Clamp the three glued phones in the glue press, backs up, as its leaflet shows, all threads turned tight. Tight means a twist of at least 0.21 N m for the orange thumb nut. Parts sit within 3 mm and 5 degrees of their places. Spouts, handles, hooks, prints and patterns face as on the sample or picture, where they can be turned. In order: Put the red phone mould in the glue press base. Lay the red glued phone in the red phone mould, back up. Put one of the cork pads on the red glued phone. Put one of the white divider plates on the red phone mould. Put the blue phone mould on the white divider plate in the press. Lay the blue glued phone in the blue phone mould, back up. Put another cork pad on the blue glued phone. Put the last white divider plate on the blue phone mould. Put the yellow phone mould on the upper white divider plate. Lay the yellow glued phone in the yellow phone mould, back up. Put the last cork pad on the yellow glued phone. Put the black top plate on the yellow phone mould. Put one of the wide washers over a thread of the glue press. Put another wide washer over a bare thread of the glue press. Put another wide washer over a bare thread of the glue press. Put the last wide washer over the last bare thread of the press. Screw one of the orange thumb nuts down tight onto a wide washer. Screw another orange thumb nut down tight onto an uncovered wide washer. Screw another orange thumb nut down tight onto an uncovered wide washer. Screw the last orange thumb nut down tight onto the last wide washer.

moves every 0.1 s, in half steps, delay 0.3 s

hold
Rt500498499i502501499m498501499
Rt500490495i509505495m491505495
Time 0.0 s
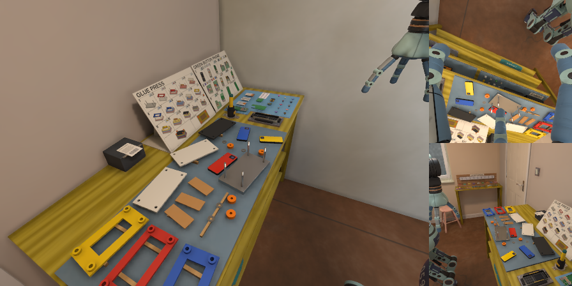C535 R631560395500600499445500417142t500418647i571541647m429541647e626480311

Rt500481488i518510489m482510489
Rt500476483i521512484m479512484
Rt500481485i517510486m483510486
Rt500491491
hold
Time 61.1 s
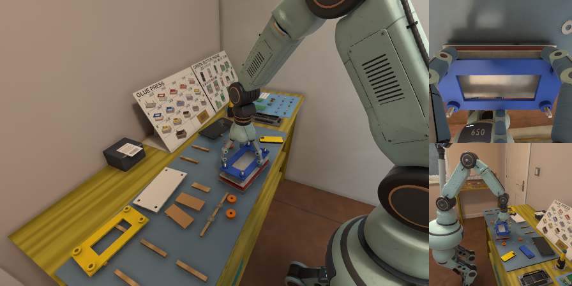C535 R520622398500600499593500536129t500429648i562533648m434538647e552494350

R500510500i494500501
R500510502
R500510500
R500510500i494500501
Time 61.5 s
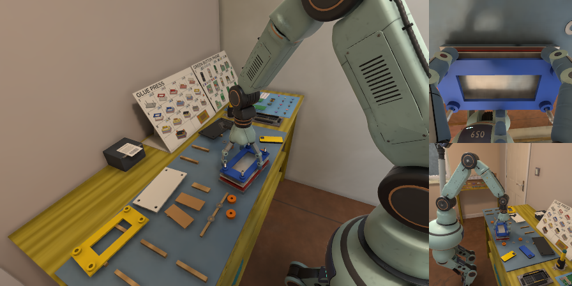C535 R520624398500600499593500536129t500428648i561533648m434538647e551495352

R500512500
R500512500
R500510500
hold
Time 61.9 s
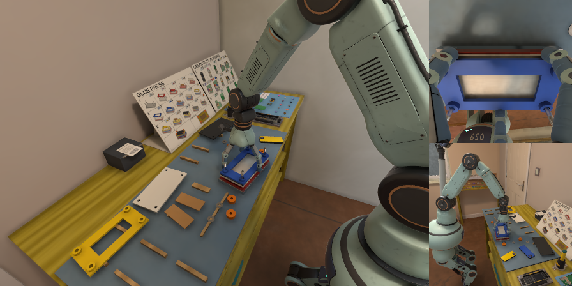C535 R520627398500600499593500536129t500428648i561534648m434537647e550497353

R500500500
hold
R500500500
hold
hold
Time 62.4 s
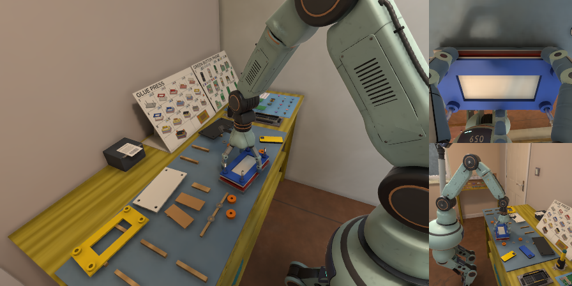C535 R520627398500600499593500536129t500428648i561534648m434537647e549497353

Ri494501501m509493502
Rt500503500i495501501m507494502
Rt500501500i498500500m503498501
Rt500499500i501500500m500501500
Rt500497500i503501500m498502500
Rt500495500i504503500m496502500
Rt500490499i509506499m493504498
Ri507506498m496502499
Rt500495499i505504499m499501500
Ri502502499
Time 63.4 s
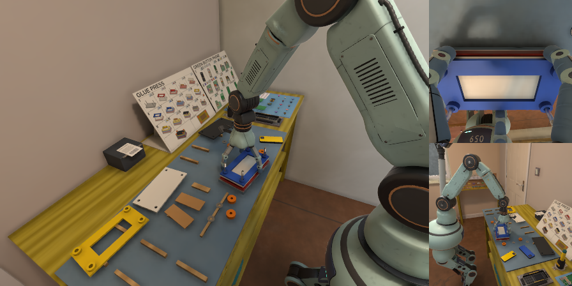C535 R520627398500600499593500536138t500424648i565536648m430540647e549497353

hold
Rt500499499
Ri501501500
hold
Rt500504501i497499501m505498501
R500482500t500514501i488493501m512494501
R500458500m511494500
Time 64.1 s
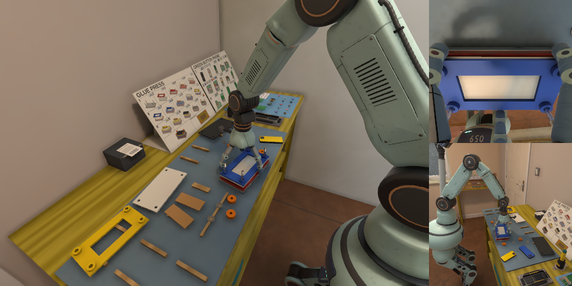C535 R520627398500600499593500536142t500416646i572541646m428541646e549497353

R502442517t500510499i491495499m509495499
R505436540500496500500t500506499i492496499m508495499
R509450568500492500500t500505500i491495500m510494500
R511474587500488500500t500505500i490494500m510494500
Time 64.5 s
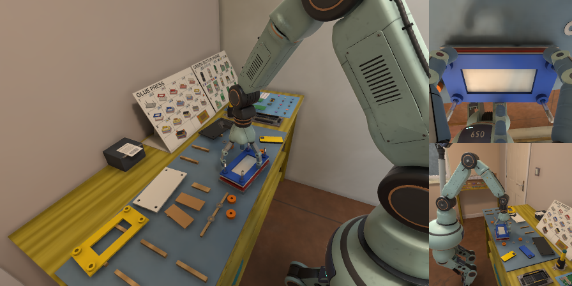C535 R520622398500600499593500536125t500429647i561535647m439535647e551495351

R510494597500484500500t500506500i490494500m511494500
R512504597500482500500t500508500i491495500m504498500
R512510597502480499500t500508500i496498500m504498500
R512512597502478499500t500508500i497498500m503498500
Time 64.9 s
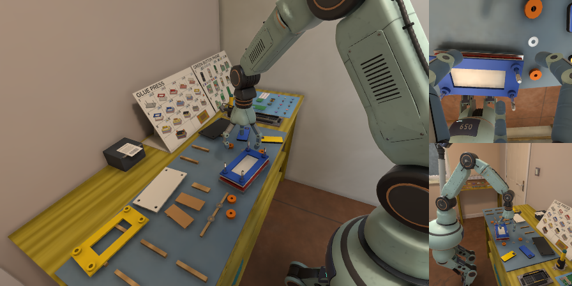C535 R522613414500600499590500543105t500436647i551529647m450529647e554495354

R510514597502480500500t500497500
R511514595502480500500t500501500i492495499m507496499
R512516591502482500500t500503500i499500500m501500500
R512520589502484500500t500506500
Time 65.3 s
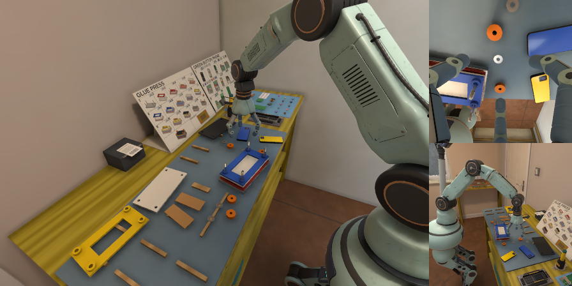C535 R525615438500600499582500558089t500445647i545526647m455526647e553508370

R509524576502488500500t500505500
R506526561502492500500
R505528542502494500500t500501500m499500500
R502528525
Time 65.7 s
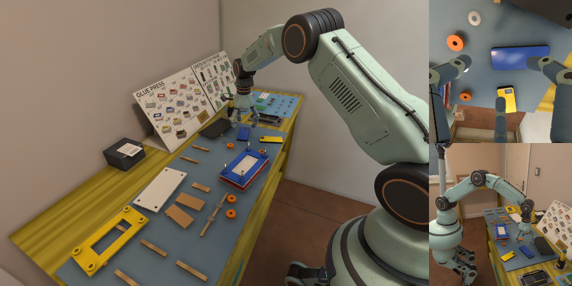C535 R527619455500600499575500566085t500448647i543525647m457525646e554519380

R501518513
hold
R500500500
hold
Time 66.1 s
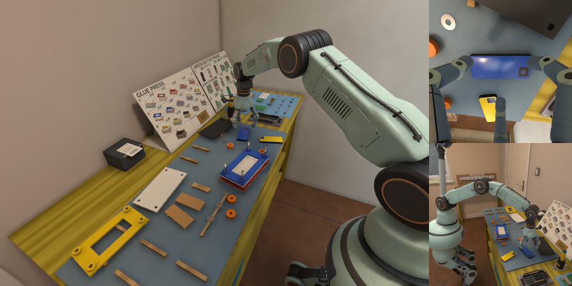C535 R528625463500600500572500569085t500449647i543525647m456525647e555530387

hold
R498512500
R496526499
R496538499498498500500
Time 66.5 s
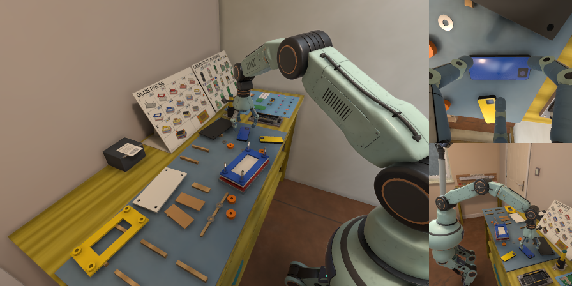C535 R528625464500600500572500569085t500449647i543525647m456525647e554531387

R498542500
R498536500
R500528498
R500516500
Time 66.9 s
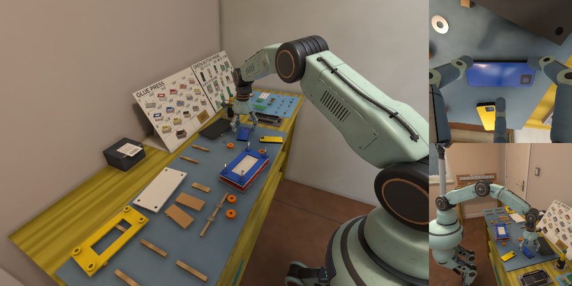C535 R527631463500600499572500570085t500449647i543525647m456525647e554534388

hold
Ri501500500
hold
Rt500504500i497498500m503498500
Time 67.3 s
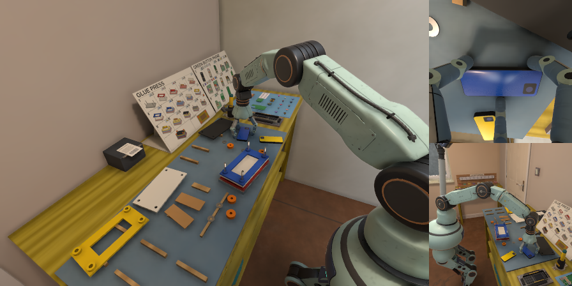C535 R527636463500600499572500570085t500449647i543525647m456525646e553537389

Rt500512500i490494500m511494500
Rt500512500
Rt500501500i499499500m502499500
Rt500502499i496498499m505497499
R500504500t500502499i496498499
Rt500505499i494497499m507496499
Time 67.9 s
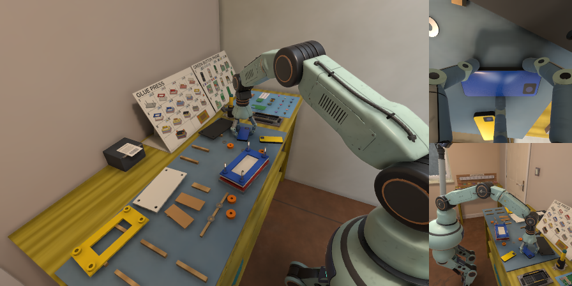C535 R527636463500600499572500570069t500459647i537521647m462522647e553537389

R500502500500500500500
Rt500504500i495499500
hold
hold
Rm507495499
Ri495500499
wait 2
R499484498
R499462496500498500500
R499438487500492500500i496498499m507496499
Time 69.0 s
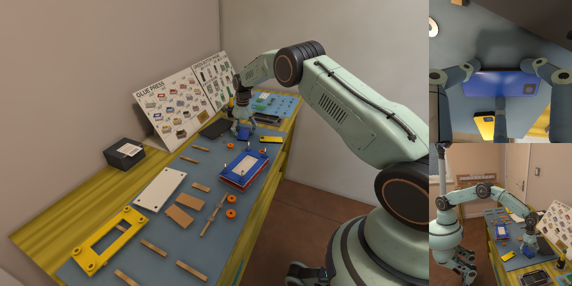C535 R527636463501600500572500570067t500460646i535520646m462522646e553537389

R501428471500482500500
R500430449500454500500
R498440428500426500500
R498456421500414498500
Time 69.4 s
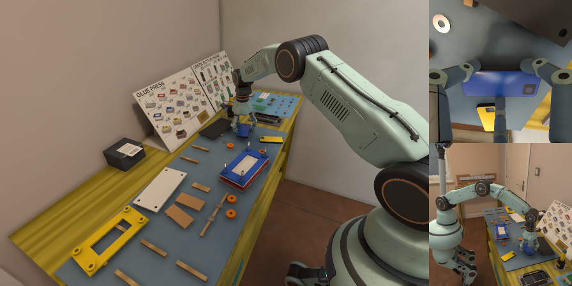C535 R527628462501600499570500571067t500460646i535520646m461522646e554532387

R499470424499410498500
R500478430499408498500
R499482434498408500500
R497482434498408500500
